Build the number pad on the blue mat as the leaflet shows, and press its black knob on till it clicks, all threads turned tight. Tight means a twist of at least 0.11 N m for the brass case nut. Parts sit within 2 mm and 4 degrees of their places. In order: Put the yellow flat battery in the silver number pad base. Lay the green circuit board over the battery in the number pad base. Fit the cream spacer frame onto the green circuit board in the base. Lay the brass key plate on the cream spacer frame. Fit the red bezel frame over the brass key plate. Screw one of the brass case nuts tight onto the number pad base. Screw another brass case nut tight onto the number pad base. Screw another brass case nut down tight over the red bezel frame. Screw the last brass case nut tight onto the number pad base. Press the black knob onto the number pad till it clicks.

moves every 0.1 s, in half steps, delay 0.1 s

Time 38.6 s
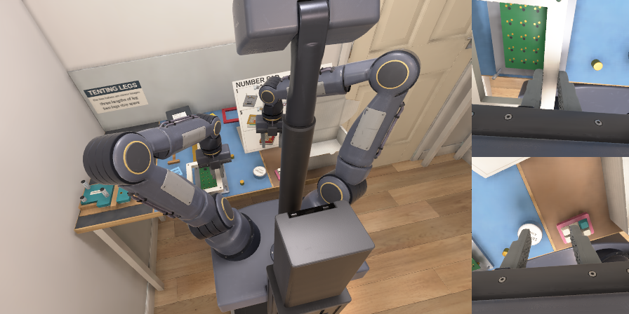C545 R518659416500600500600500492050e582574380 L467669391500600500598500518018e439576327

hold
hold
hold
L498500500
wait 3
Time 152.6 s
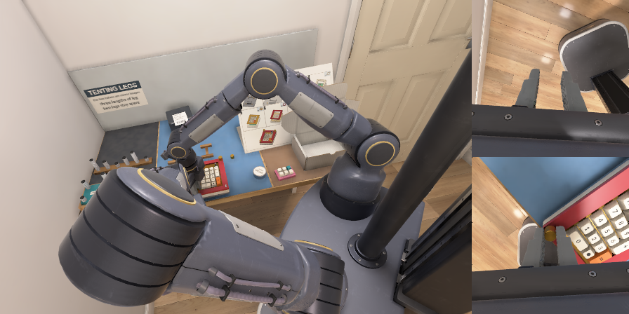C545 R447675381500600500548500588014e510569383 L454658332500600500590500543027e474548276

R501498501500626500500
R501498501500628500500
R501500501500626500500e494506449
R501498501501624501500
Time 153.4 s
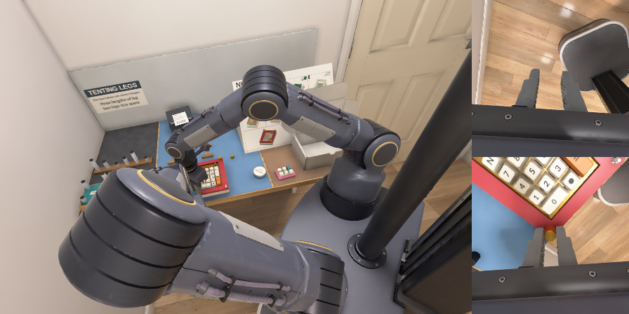C545 R447675381501600500575500434014e508570363 L454659331500600500590500543027e474548276

R503498500501626501500
R503498500500626500500
R503498500500616500510
R503498500500576500500
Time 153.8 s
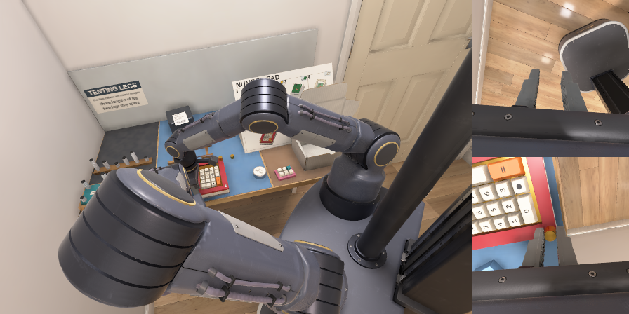C545 R447675381500600500507500400014e507573355 L454659332500600500590500543027e474548276

R503498500500534500500
hold
R504500502501492499500
R503500500501452499500
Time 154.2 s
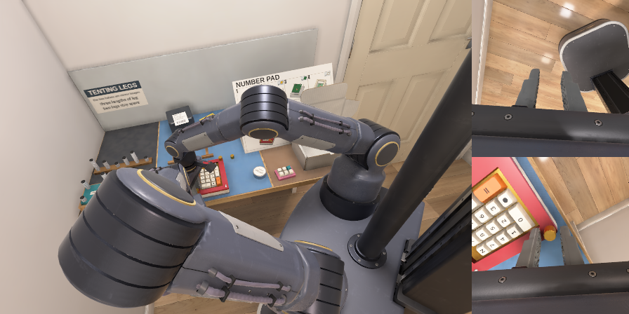C545 R447675381500600500473500404024e507575352 L454658331500600500590500543027e474548276

R503500500500408500500
R503498503499384501500
R504498502499380501500
R503498500500378500500
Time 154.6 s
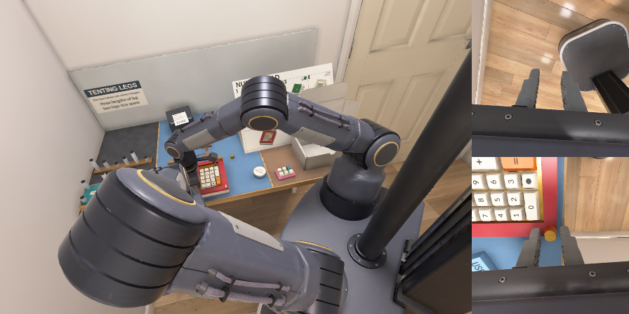C545 R447675381501600500525500403024e507573357 L454659331500600500590500543027e474548276

R503498500500380500500
R501498501500378500500
R501498501500378500500
R503498500500380500500
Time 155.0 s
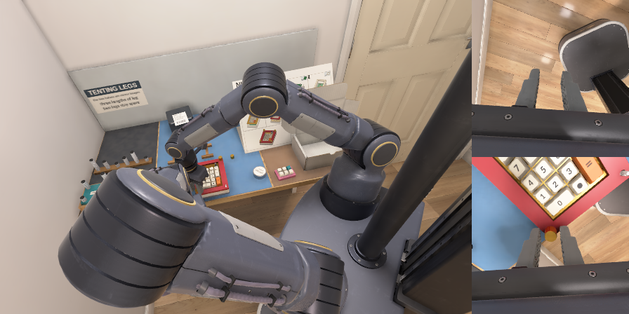C545 R447675381500600501594500465024e508570365 L454659331500600500590500543027e474548276

R503498500499378501500
R503500500499380501500
R503498500500378500500
R503498500500380500500
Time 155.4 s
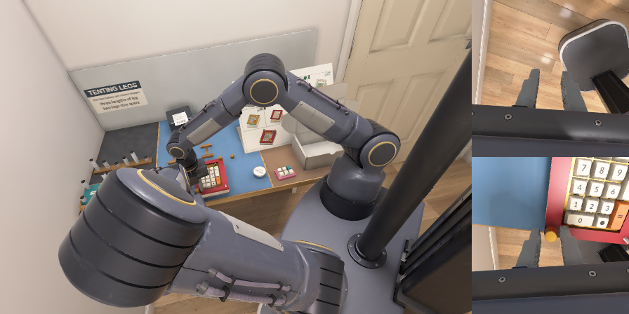C545 R447675381499600500588500548024e509569374 L454659331500600500590500543027e474548276

R503498500500380500500
R503498500500380500500
R503498500500382500500
R503498500500380500500
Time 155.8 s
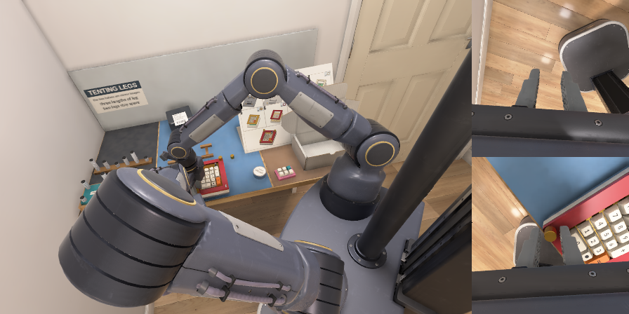C545 R447675381500600500522500598024e510569383 L454659332500600500590500543027e474548276

R503498500500378500500
R503498500500380500500
R503500500500380500500
R503500500500380500500
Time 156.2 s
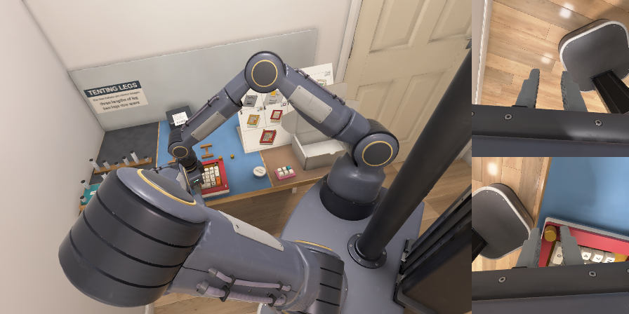C545 R447675381500600500440500580024e511571391 L454659332500600500590500543027e474548276

R503498500500388500483
R503498500500426500500
hold
R503500500500496500500
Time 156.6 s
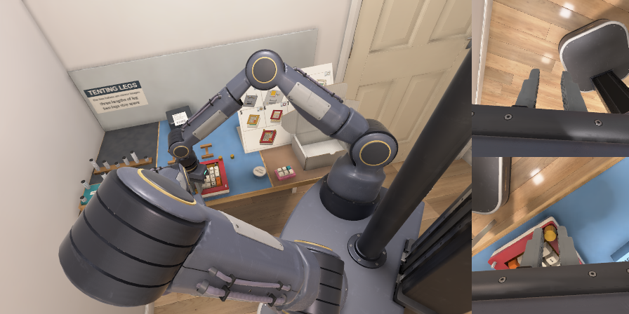C545 R447675381500600500404500529015e511574397 L454658332500600500590500543027e474548276

R501498499500508500500
R501500499500548500500
R501500499500592500500
R503500500500618500500
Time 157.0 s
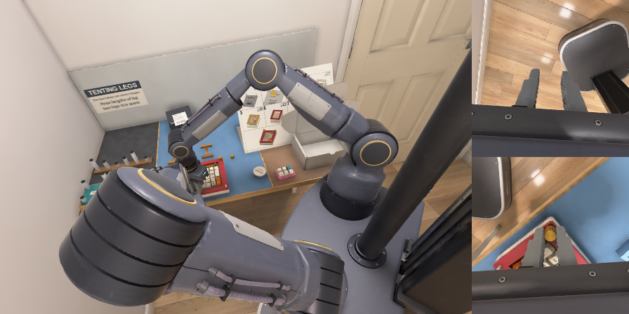C545 R447675381500600500412500548015e511574396 L454658332500600500590500543027e474548276

R503500500500618500500
R501500501500620500500
R501500501501620501500
R501500501501622501500
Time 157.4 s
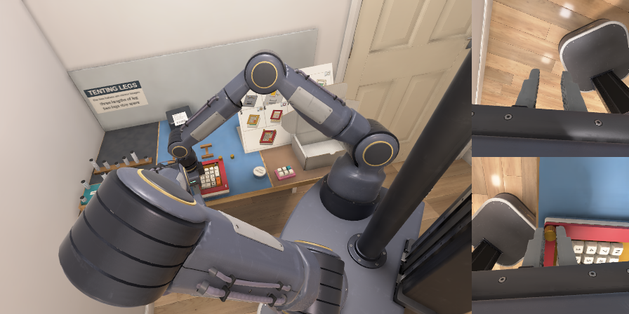C545 R447675381500600499477501597015e510571389 L454659331500600500590500543027e474548276

R501500501500622500500
R501500501500620500500
R501500501500620500500
R501500501500618500500
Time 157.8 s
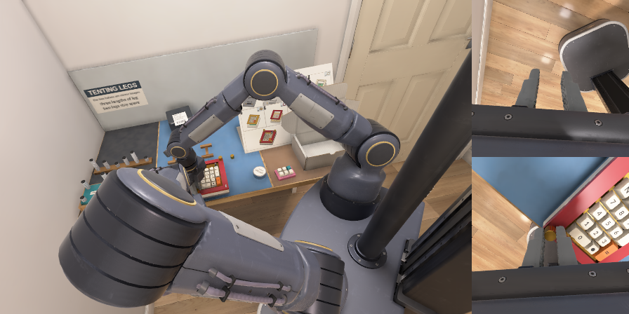C545 R447675381500600499559501580015e510569381 L454659331500600500590500543027e474548276

R501500501501618499500
R501500501503622500500
R501500501503622500500
R503500500501624501500
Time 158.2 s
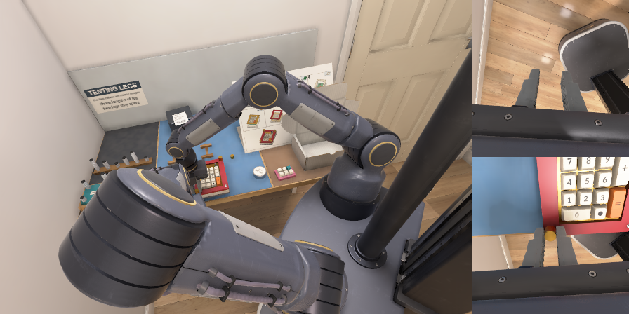C545 R447675381500600500598500521015e509569373 L454659331500600500590500543027e474549276

R503500500500622500500
R501500499500622500500
R501500499500622500500
R501498501501620501500
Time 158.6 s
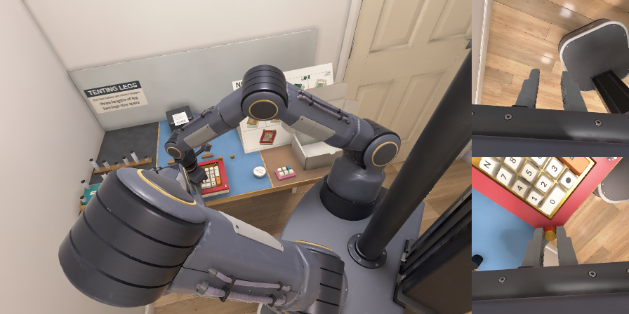C545 R447675381501600500573499432015e508571364 L454659331500600500590500543027e474548276

R503498503501616501500
R503498500501576501500
R503500500500530500500
hold
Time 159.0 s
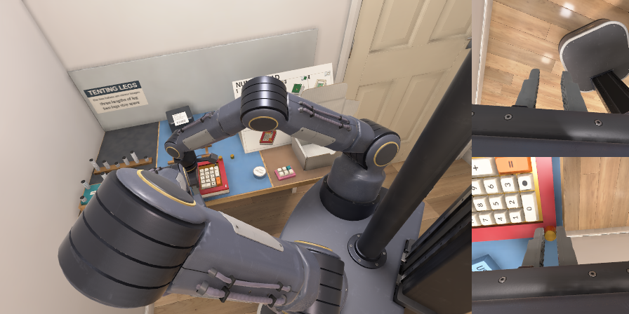C545 R447675381500600500517500401015e507573357 L454659331500600500590500543027e474548276

hold
R503500500500544500500
R503500500500580500500
R503500500501566501500
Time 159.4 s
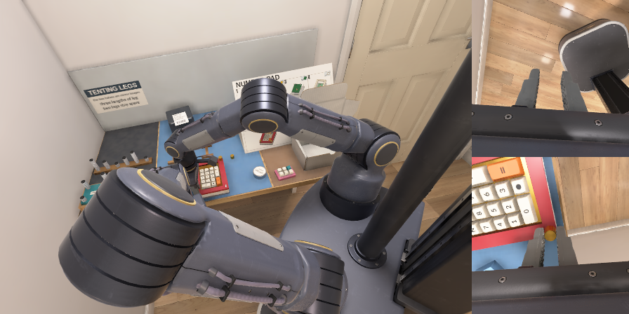C545 R447675381501600500498500400015e507573356 L454659332500600500590500543027e474548276

hold
R503498500500506500500
hold
hold
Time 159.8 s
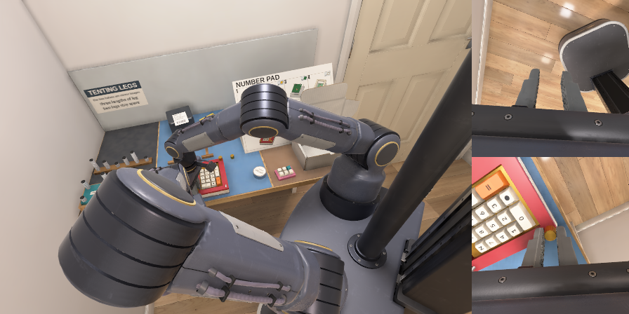C545 R447675381501600500477500403015e507574353 L454659332500600500590500543027e474548276

R503498500500500500511
hold
hold
hold
R504496502499498501504
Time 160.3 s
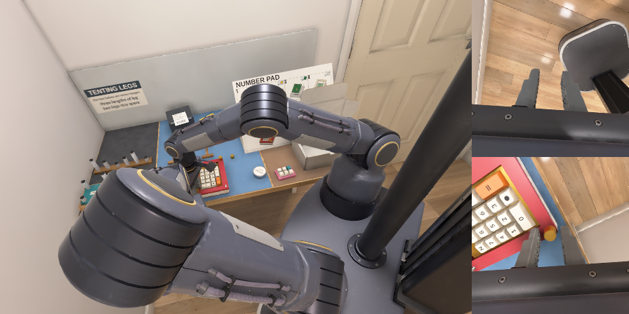C545 R447675381501600500477500403026e507575353 L454658331500600500590500543027e474548276

R508476509499486501500
R513458518500470500500
R520460531500448500500e516470523
R528478542500430500500
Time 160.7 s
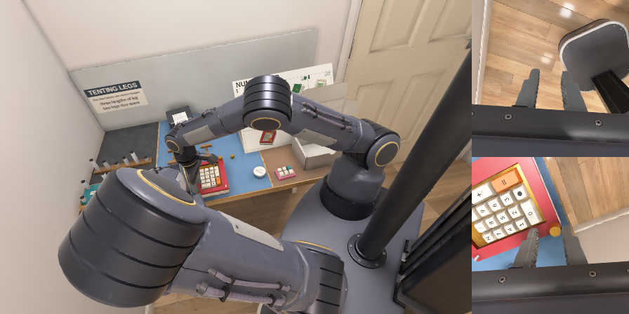C545 R448670383500600500491500400030e509571355 L454658331500600500590500543027e474548276

R532492549500420500500
R533496548500416500500
R532498547500416500500
R531498545500416500500
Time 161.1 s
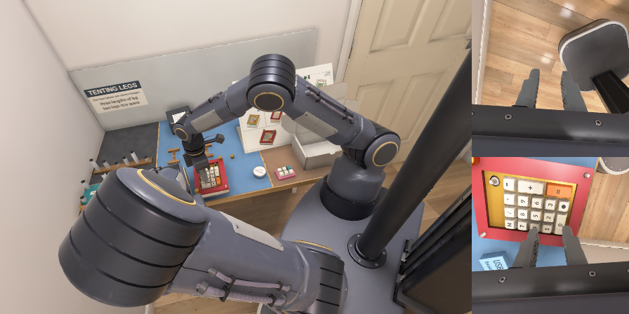C545 R454668393500600500546500411030e512565364 L454659332500600500590500543027e474548276

R532498547500416500500
R533498548500416500500
R532498549500416500500
R530498548500416500500
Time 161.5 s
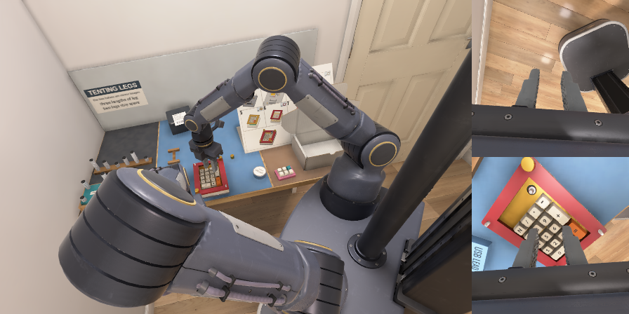C545 R459668401500600500584500446030e516561375 L454659332500600500590500543027e474548276

R532500547500416500500
R532500547500416500500
R532498547500416500500
R529498547500418500500
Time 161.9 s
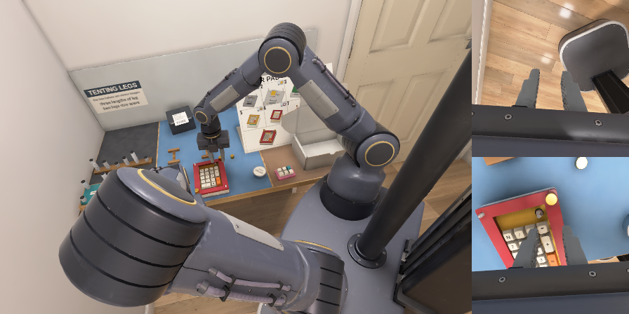C545 R466668412500600500600500510030e520559387 L454658332500600500590500543027e474548276

R532498547500416500500
R532500547500416500500
R532498547500418500500
R532502547500416500500
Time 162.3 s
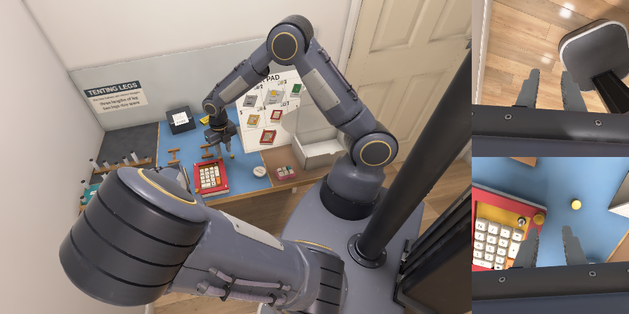C545 R471668420500600500582500557030e526558399 L454658332500600500590500543027e474548276

R529512544500422500500
R525526536500434500500
R515540522500458500500
R507544507500482500500
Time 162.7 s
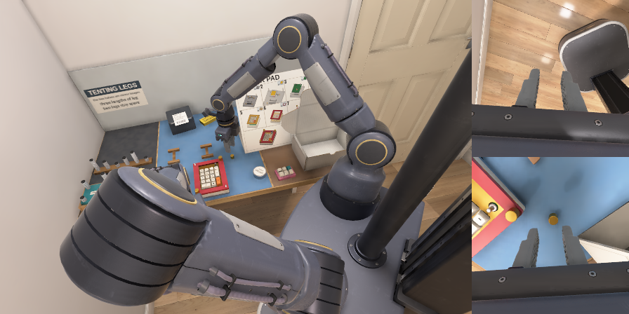C545 R477672430500600500537500593030e531560409 L454658332500600500590500543027e474548276

R503532500
hold
hold
hold
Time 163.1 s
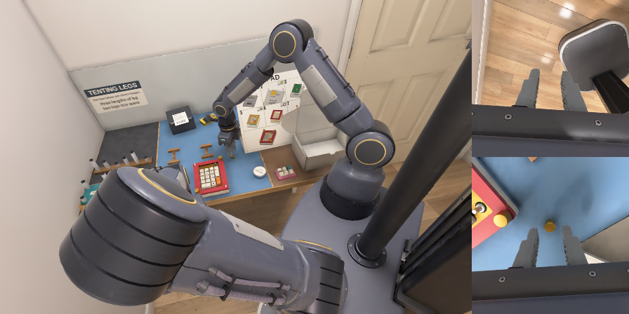C545 R478678431500600500533500594030e529563411 L454658332500600500590500543027e474548276

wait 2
R501516499
R501530499
R501534499
R503526500
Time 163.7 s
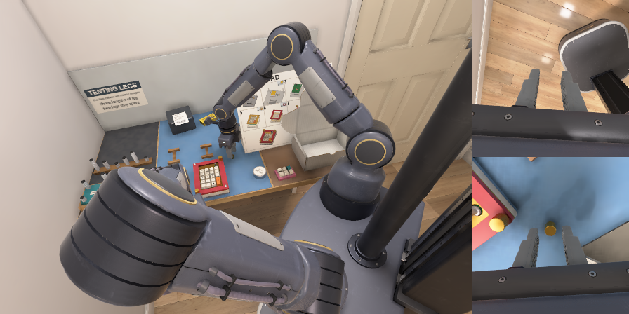C545 R477682430500600500533500594030e528565412 L454658332500600500590500543027e474548276

R503514500
hold
hold
R501498499500500500478
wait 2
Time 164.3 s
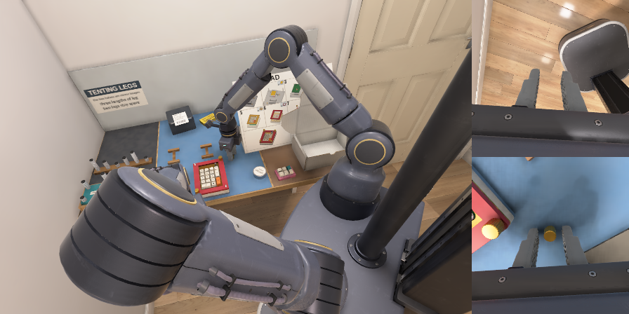C545 R478684431500600500533500594030e526567412 L454658332500600500590500543027e474548276

hold
hold
hold
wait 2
R501468499
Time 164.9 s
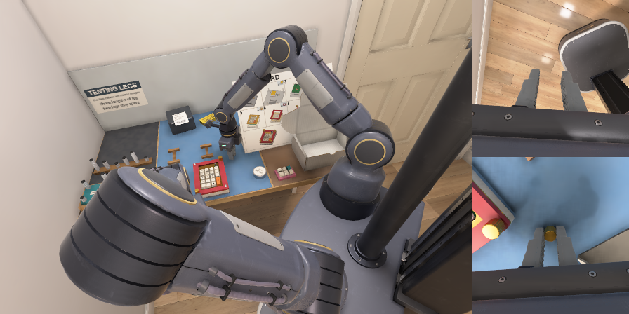C545 R478684430500600500533500594015e526567412 L454658332500600500590500543027e474548276

R501438499500496500500
R494416497501482501500
R486420494500464500500
R474440489500440500500
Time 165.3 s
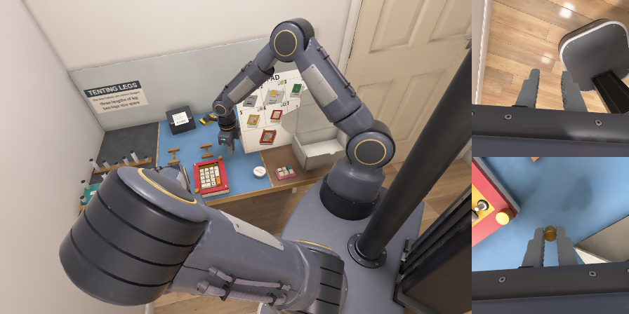C545 R477675430500600500529500596015e531561411 L454658332500600500590500543027e474548276

R468470486500422500500
R467492484500416500500
R465498486500414500500
R465500486500414500500
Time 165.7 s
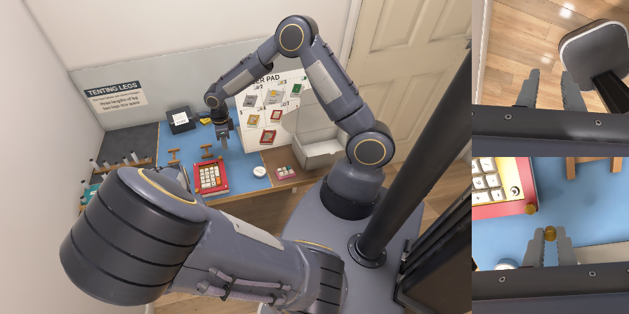C545 R471667428500600500479500598015e532561412 L454659332500600500590500543027e474548276

R465500486500414500500
R467500484501414501500
R465500486501412501500
R467500484500412500500
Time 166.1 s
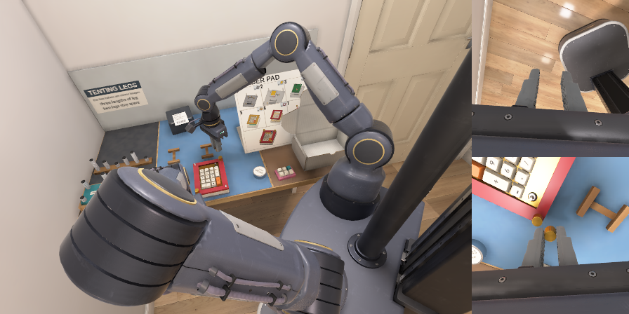C545 R463667425500600500427500568015e529566415 L454658332500600500590500543027e474548276

R465500486500416500500
R465500486499416501500
R464500484499412501500
R467498484500414500500
